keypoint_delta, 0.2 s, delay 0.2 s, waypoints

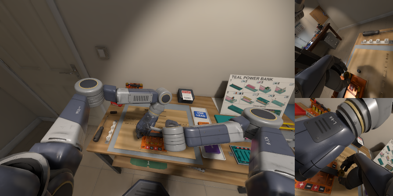R 105 513 250, 0 100 0, 33 0 94, 21, tips 15 29 124, 24 66 125, 6 64 124, -9 42 57, -22 41 52. L -20 514 264, 0 100 0, 71 0 70, 23, tips 16 -27 124, 24 -65 125, 6 -65 125, -10 -43 56, -22 -41 51. Base. Camera 1464, 0 69 72, 100 0 0

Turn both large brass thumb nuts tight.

R500488500527499492474499505t500497500i500501500m501504501r500499504l501497503 L500487499478501518521501486t499501500i500497500m500497500r500502504l500500500 B500500500
